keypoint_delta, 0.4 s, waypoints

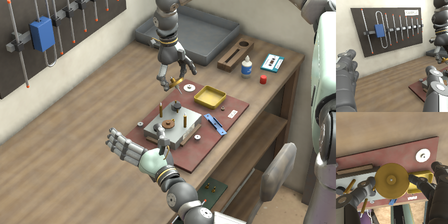R 6 1143 1483, 11 99 -7, 65 -2 76, 59, tips 0 -40 145, 23 79 145, 0 37 146, -23 79 145. L -97 1025 1100, -51 -14 85, 81 24 53, 126, tips 0 76 145, 23 -74 147, 0 -74 147, -23 -74 147. Base. Camera 1249, -1 65 76, 100 1 0

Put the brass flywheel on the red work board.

R491554528529492487507496467t500523495i500500500m500466490r500500500 L500500499 B500500500
